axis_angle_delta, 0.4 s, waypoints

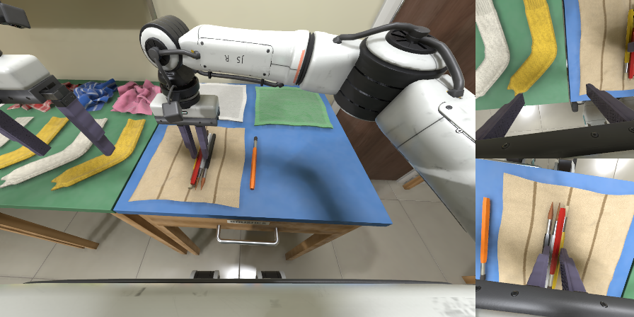R 437 106 833, 0 0 -100, 6 100 0, 21. L 370 340 928, 0 0 -100, 0 -100 0, 128. Base. Head 0 52. Camera 146 0 1178, 62 0 -78, 0 -100 0

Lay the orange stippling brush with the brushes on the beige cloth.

right position: -0.4 -4.7 3.5; rotation: 0.00 -0.16 -0.99 1.0; gripper: 2.7
left position: 0.0 0.0 0.0
base: 0.0 0.0 0.0
head: 0.1 0.0
